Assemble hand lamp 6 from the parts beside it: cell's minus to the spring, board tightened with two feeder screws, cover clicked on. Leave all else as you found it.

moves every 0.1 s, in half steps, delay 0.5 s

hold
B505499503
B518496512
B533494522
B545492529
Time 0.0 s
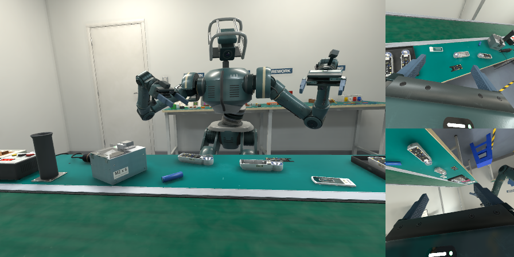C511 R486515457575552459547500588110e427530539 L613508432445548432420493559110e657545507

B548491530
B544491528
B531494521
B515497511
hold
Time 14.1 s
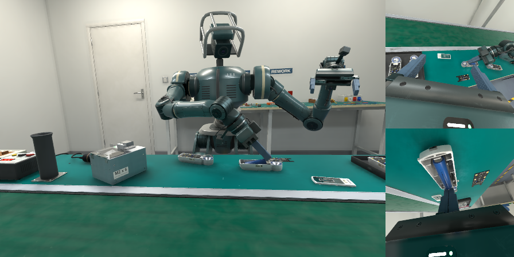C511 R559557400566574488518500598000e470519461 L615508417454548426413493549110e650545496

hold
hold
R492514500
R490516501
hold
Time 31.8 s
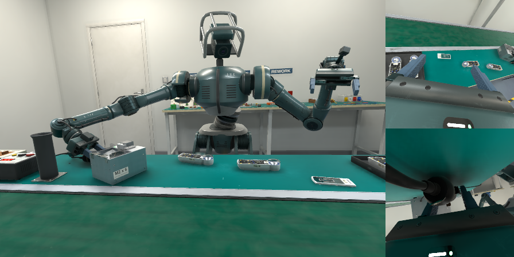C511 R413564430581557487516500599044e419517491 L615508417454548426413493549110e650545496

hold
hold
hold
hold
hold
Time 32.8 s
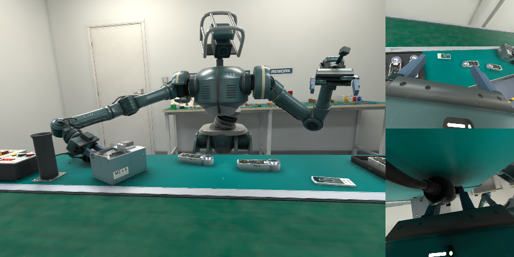C511 R413564429581557486516500599040e419517491 L615508417454548426413493549110e650545496

hold
hold
hold
hold
hold
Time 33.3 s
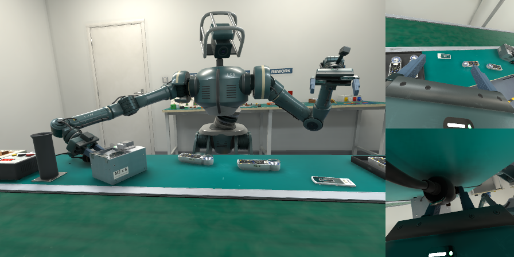C511 R413564429581557486516500599040e419517491 L615508417454548426413493549110e650545496

hold
hold
hold
hold
hold
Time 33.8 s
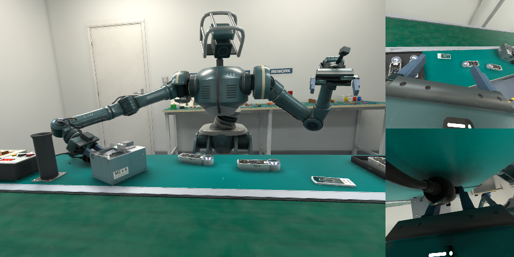C511 R413564429581557486516500599040e419517491 L615508417454548426413493549110e650545496

hold
hold
hold
hold
hold
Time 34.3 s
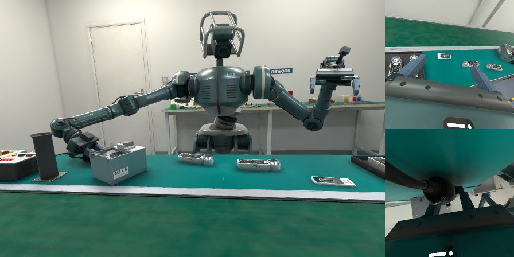C511 R413564429581557486516500599040e419517491 L615508417454548426413493549110e650545496

hold
hold
R499466504
R498430509
R499400511
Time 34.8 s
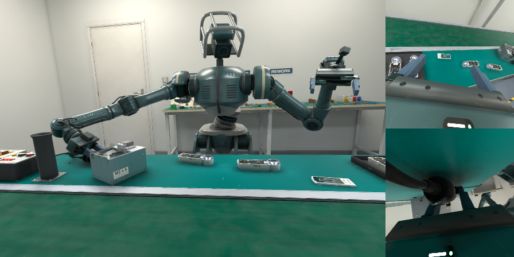C511 R413564429581557486516500599040e419517491 L615508417454548426413493549110e650545496

R498386509
R499382504500498506500
R501390498502494516500
R506404484505490534500
R510422470506486550500
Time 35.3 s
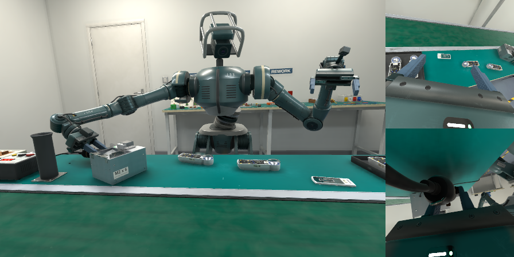C511 R412554431580558487517500599040e413514499 L615507417454548426413493549110e650545496

R516430462505482557500
R525434462503482557500e526424460
R533438462502484558500e525420477
R538440466500484558500e526422482
R543446469498484559500e529428484
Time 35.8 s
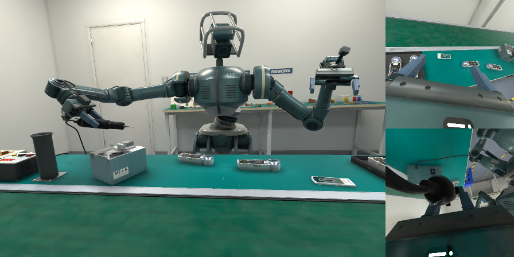C511 R413526429568573492511500599040e412500497 L615507417454548426413493549110e650545496

R550452471495484557500e531432485
R555458474493484556500e532438487
R561462479491482558500e537436485
R562470485491484558500e540442489
R563478487490484555500e542446488
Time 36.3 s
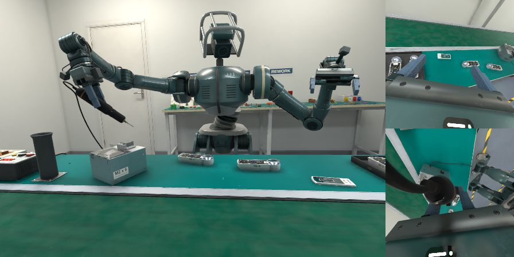C511 R421509419519598501495500600040e419479489 L615508417454548426413493549110e650545496

R556496491490486546500e536460488
R543514496491490536500e526480489
R522526498497494519500
R508526500500498506500
R500516500
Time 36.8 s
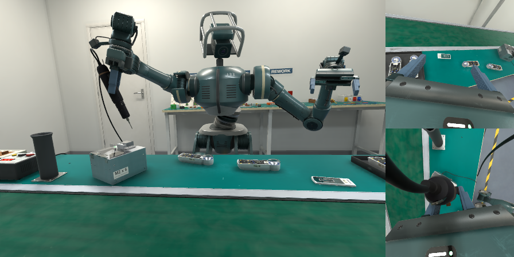C511 R437500414465593492480500598040e429463486 L615508417454549426413493549110e650545496

hold
hold
R502498501
hold
hold
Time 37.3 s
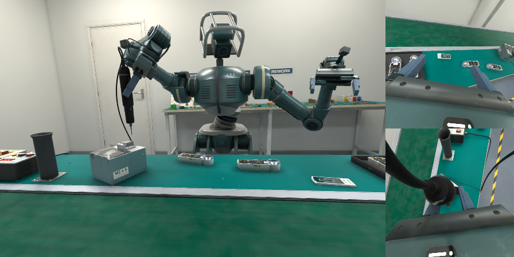C511 R444505413446583485473499596040e432462484 L615508417454549426413493549110e650545496

hold
hold
hold
hold
R501496502
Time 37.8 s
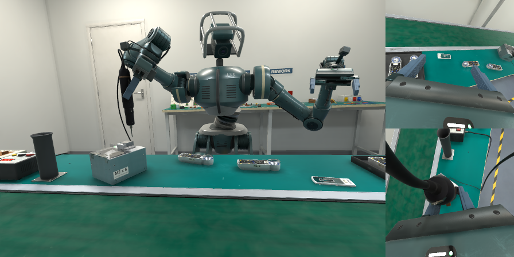C511 R444505413446583485473500596040e432462484 L615508417454548426413493549110e650545496

hold
hold
hold
hold
hold
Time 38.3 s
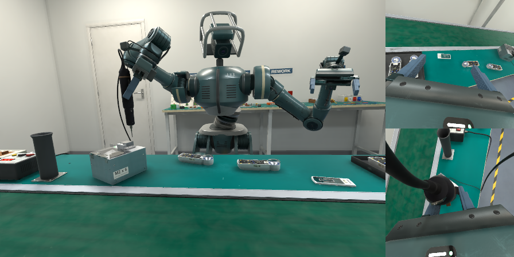C511 R444505413446583485473499596040e432462484 L615508417454548426413493549110e650545496

hold
hold
hold
hold
hold
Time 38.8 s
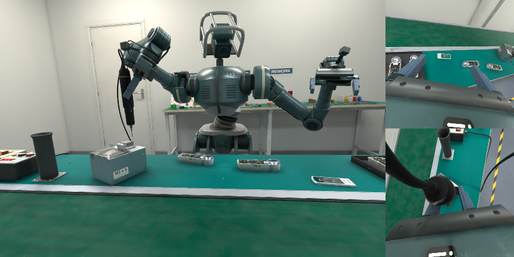C511 R444505413446583485473499596040e432462484 L615508417454548426413493549110e650545496

hold
hold
hold
hold
hold
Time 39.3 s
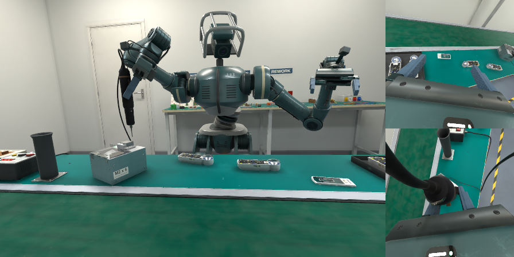C511 R444505413446583485473500596040e432462484 L615508417454548426413493549110e650545496

hold
hold
hold
hold
hold
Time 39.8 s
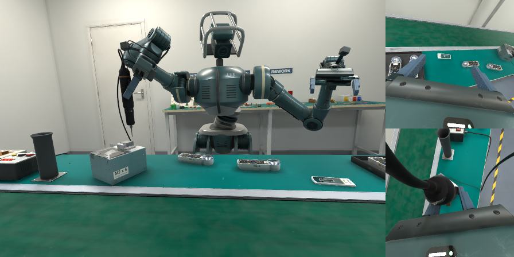C511 R444505413446583485473499596040e432462484 L615508417454548426413493549110e650545496

hold
hold
hold
hold
hold
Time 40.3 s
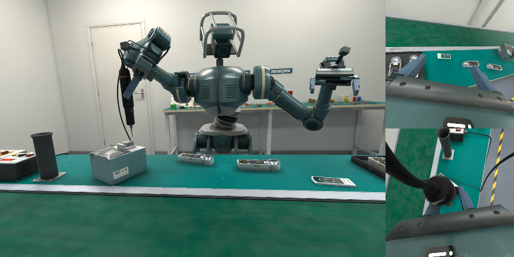C511 R444505413446583485473499596040e432462484 L615508417454548426413493549110e650545496

hold
hold
hold
hold
hold
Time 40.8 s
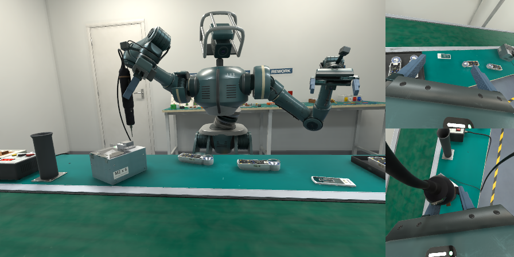C511 R444505413446583485473499596040e432462484 L615508417454548426413493549110e650545496

hold
hold
hold
hold
hold
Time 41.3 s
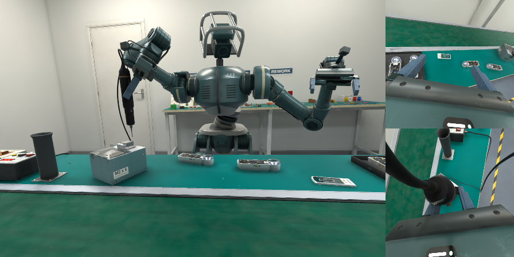C511 R444505413446583485473499596040e432462484 L615508417454548426413493549110e650545496

hold
hold
hold
hold
hold
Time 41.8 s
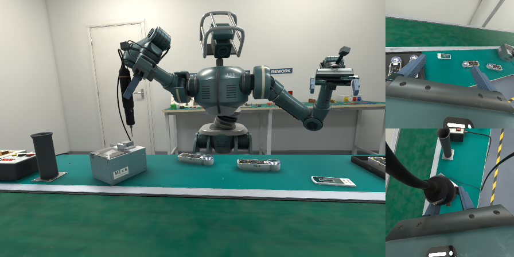C511 R444505413446583485473499596040e432462484 L615508417454548426413493549110e650545496

hold
hold
hold
hold
hold
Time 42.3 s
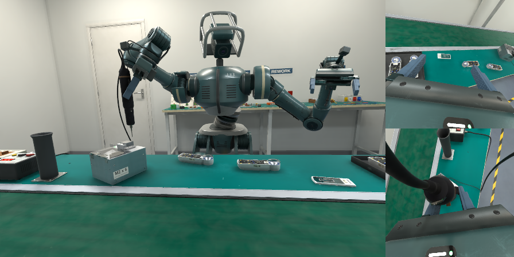C511 R444505413446583485473499596040e432462484 L615508417454548426413493549110e650545496

hold
hold
hold
hold
hold
